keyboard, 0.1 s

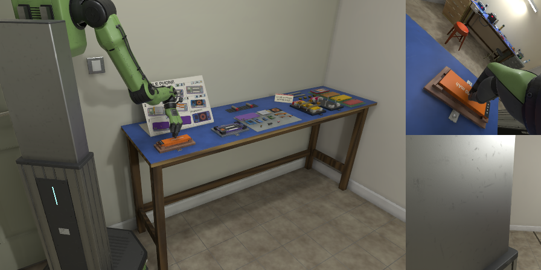R -140 663 1364, -15 99 -6, 52 3 -85, 0, tips 14 40 125, 16 53 126, 6 44 69, -10 41 61. Base. Camera 722, 0 44 90, 100 -1 0

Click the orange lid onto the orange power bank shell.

> r12 i1 q1 l1 z33 thumb 0 -8 -1 index 0 7 -1 middle 0 0 1 ring 0 0 1
